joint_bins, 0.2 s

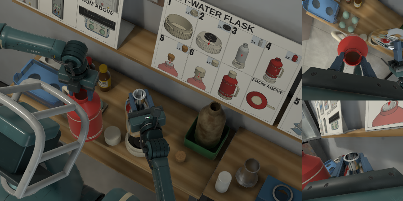R joints 16 24 -36 107 -137 20 -14, 518 -8 285, 70 71 -8, 72 -70 1, 41. L joints 100 40 -97 113 -84 86 86, 405 133 332, 0 1 -100, 23 -97 -1, 50. Torso joints 504. Base. Camera -223 -440 1665, 46 24 -85, 50 -87 3

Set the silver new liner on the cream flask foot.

125 142 121 129 139 114 122 70 128 128 128 127 128 128 128 87 128 128 128 128
